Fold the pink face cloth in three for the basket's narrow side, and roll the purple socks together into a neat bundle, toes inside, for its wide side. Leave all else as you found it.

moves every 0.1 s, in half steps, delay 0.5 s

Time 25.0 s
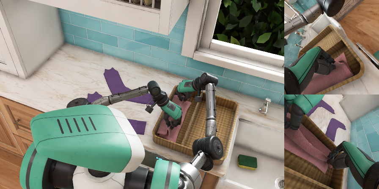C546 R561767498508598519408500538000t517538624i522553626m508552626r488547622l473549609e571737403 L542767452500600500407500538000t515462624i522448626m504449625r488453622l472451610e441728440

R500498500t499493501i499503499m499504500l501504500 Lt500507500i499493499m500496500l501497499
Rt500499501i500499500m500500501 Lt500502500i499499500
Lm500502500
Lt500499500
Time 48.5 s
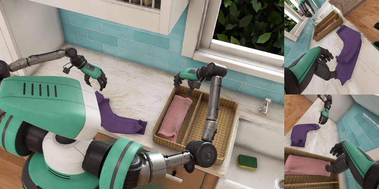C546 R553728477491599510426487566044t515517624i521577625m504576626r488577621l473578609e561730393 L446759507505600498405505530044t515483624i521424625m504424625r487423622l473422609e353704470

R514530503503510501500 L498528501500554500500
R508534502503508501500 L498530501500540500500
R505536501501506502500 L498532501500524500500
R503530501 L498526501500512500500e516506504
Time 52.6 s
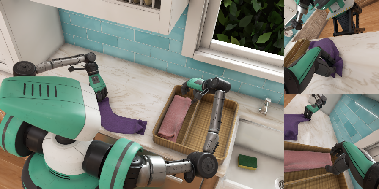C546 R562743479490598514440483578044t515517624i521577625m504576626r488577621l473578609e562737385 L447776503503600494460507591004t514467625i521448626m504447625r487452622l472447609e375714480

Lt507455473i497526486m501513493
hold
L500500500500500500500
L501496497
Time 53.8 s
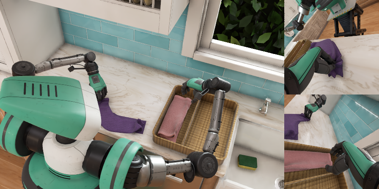C546 R562743480490599514440483578044t515517624i521577625m504576626r488577621l473578609e562737385 L447774501503600493459508591000t514460624i521451625m505452625r487453622l473451609e374713480

L533480450518480515500
L536496455521480515500
L541512459522480517500
L540524462523480519500e549464503
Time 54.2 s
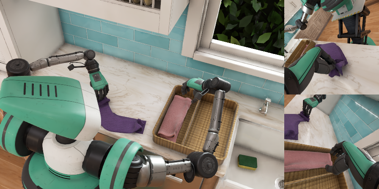C546 R562743480490599514440483578044t515517624i521577625m504576626r488577621l473578609e562736385 L451764494501600497452503587000t514460624i522451625m505452625r487453622l473451609e370708478

L538530465523480519500
L533536470520484518500
L529540475518486517500t507459475i496525486m500512493
L523534479516490514500t505472485i498514493m499503496r500493501l498494501
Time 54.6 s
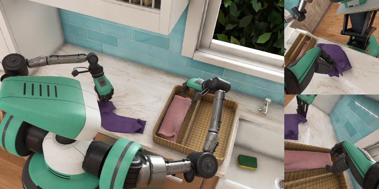C546 R562743480490599514440483578044t515517624i521577625m504576626r488577621l473578609e562737385 L457760484490599511440485579000t514460624i522451625m505452625r487453622l473451609e371701477

L517522485511492510500t502500497i499492500m499487500r499484501l497482501
L511510491506496506500t501521501i500479500m500476501r500476500l499476500
L506502494t502525501i502479500m501480500r500483500l501479499
L504498495t501523502i501481499m500484500r501491499
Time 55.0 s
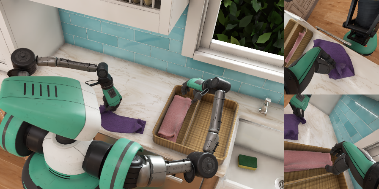C546 R562743480490599514440483578044t515517624i521577625m504576626r488577621l473578609e562737385 L465766477474593525434464566000t514459624i522451625m505452625r487453622l473451609e382694478

L504496495t500509501i500492500m500494500r501494499
L502492496499500498500t500501500i500498500l501498500
L502488496495502496500e495496499
L503478498489504490500e484502500
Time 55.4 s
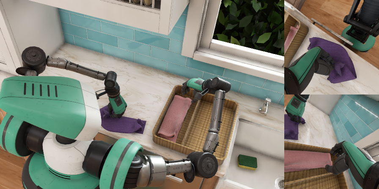C546 R562743480490599514440483578044t515517624i521577625m504576626r488577621l473578609e562737385 L468771474464588530433453558005t514461622i520442626m504440625r486438623l470435610e392692478

L502470499484504486500t500502500i500498500m500498500r500497500l500498500e471506502
L492472507480506482500t500508500i500492500m500492500r500492500l500493500e455518504
L484474517478508479500e445532505
L473482526475508478500l500495500
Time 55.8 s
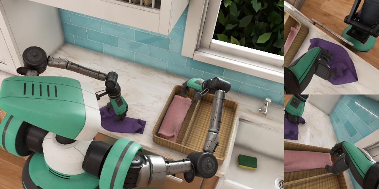C546 R562743480490598514440483578044t515517624i521577625m504576626r488577621l473578609e562737385 L469771473465588530433453558042t515482625i521425625m504426625r488426622l472424609e392692478

L466486532474508476500
L462494535472508477500
L462496535472508477500
L464500533473508474500
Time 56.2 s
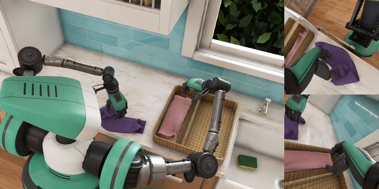C546 R562743480489598514440483578044t515517624i521577625m504576626r488577621l473578609e562737385 L470765472474594522432467565045t515483624i521423626m504423625r488422622l472420610e386693478

L466504532473510474500
L467510534474510476500e482538497
L467514534474508476500e490534499
L469518530475508478500e495542499
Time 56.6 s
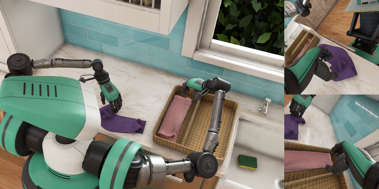C546 R562743480490598514440483578044t515517624i521577625m504576626r488577621l473578609e562736385 L464763478493600503432492573055t515488624i521418625m504418625r488418621l472415610e373703478

L473520526479508480500e502548499
L481520519484506486500e504540500
L487516510489504493500e507528500
R500500500 L495510503
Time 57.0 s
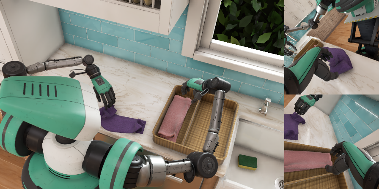C546 R562743480490598514440483578044t515517624i521577625m504576626r488577621l473578609e562737385 L457763485511598483439521577056t515488624i521418625m504418625r488417621l472415610e366712477

hold
hold
hold
L500506500500498500500
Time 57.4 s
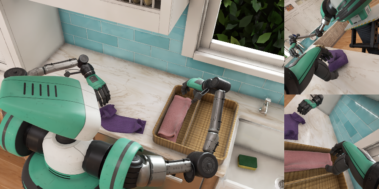C546 R562743480490598514440483578044t515517624i521577625m504576626r488577621l473578609e562736385 L452766489523592467447540575056t515488624i521418625m504418625r488418621l472415610e365721477

L500512500500494500500
L502518496502492499500e486518492
L507518489502494499500e489522493
L512514481500496500500
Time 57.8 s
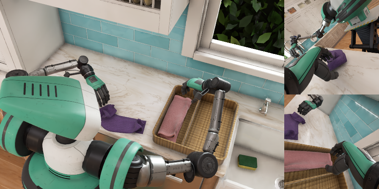C546 R562743480490598514440483578044t515517624i521577625m504576626r488577621l473578609e562736385 L451768490525590464449544574056t515488624i521418625m504418625r488417621l472415610e366723477

L515508482
L513506483
L511502487t500496500i500503500m500503500r500503500l500502500
L506502491t500493500i500505500m500505500r500505500l500504500
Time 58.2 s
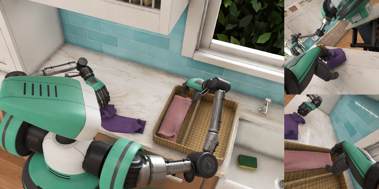C546 R562743480490599514440483578044t515517624i521577625m504576626r488577621l473578609e562736385 L452771490526590465446544572056t515488624i521418625m504418625r488418621l472415610e365725476

L504504495t500494500i500505500m500505500r500505500
L502502496t500496500i500505500m500505500r500505500l500503500
L504502495t500497500i500505500m500505500r500505500l500503500
L503502493t500497500i500505500m500505500r500505500l500503500
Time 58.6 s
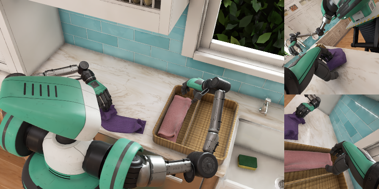C546 R562743480490598514440483578044t515517624i521577625m504576626r488577621l473578609e562737385 L455773486527590465445544571055t515488624i521418625m504418625r488418621l472415610e364727476

L503502493t500497500i500505500m500505500r500505500l500503500
L502504496t500497500i500505500m500505500r500505500l500504500
L504504495t500497500i500505500m500505500r500505500
L504504495t500497500i500506500m500505500r500505500l500504500
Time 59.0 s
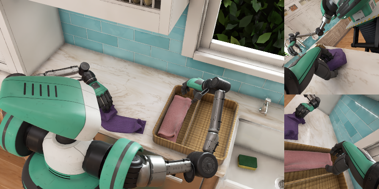C546 R562743480490599514440483578044t515517624i521577625m504576626r488577621l473578609e562737385 L456774485527590465445544571043t515482624i521424626m504424625r488424622l472420610e364728476

L503504493t500497500i500506500m500505500r500505500l500504500
L503504493t500497501i500506500m500505500r500505500l500504500
L504504495t500497501i500506500m500505500r500505500l500505500
L504504495t500497501i500506500m500506500r500505500l500505500
